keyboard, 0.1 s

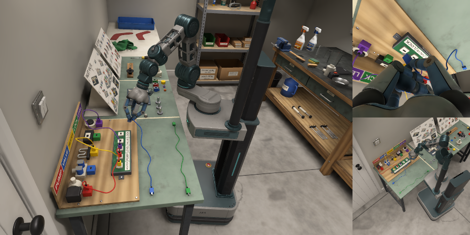R -174 695 923, -30 89 -33, 25 -26 -93, 0, tips 0 21 128, 9 0 157, 0 -19 96, -9 0 157. Base. Camera 834, 5 59 80, 100 -8 0

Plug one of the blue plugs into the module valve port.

> a10 f5 s14 k6 q2 l5
